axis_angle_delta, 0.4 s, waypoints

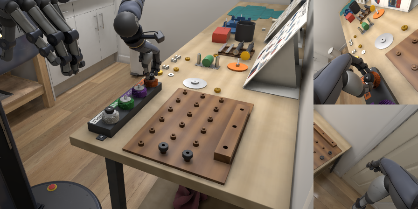R 440 -277 331, 0 0 -100, 100 0 0, 96, tips 15 -12 123, 21 106 124, 4 106 125, -13 107 122, -28 104 102. L 443 248 76, 0 0 -100, -26 -97 0, 27, tips 15 -26 124, 23 -68 125, 6 -68 126, -10 -41 66, -21 -39 60. Base. Camera 703 -587 472, -24 83 -51, 96 27 -1

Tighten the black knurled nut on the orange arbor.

right position: 0.0 0.0 0.0
left position: 0.1 0.0 0.0; rotation: -0.01 -0.01 -1.00 4.1; gripper: 0.6; thumb: 0.0 -0.4 0.0; index: 0.0 0.6 0.0; middle: 0.0 0.6 0.0; ring: 0.0 0.0 0.0; little: 0.0 0.0 0.0
base: 0.0 0.0 0.0
